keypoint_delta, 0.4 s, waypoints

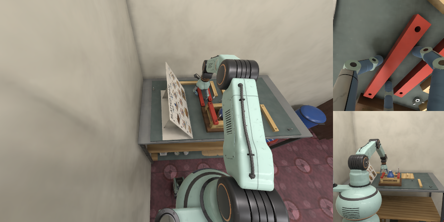R 262 710 618, 0 100 1, 100 0 5, 75, tips 0 -21 147, 50 29 146, -50 29 146. Base. Camera 737, 0 84 54, 100 0 0

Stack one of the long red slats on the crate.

R500500500516500501483500499t500509497i493496500m507496500 B500500500
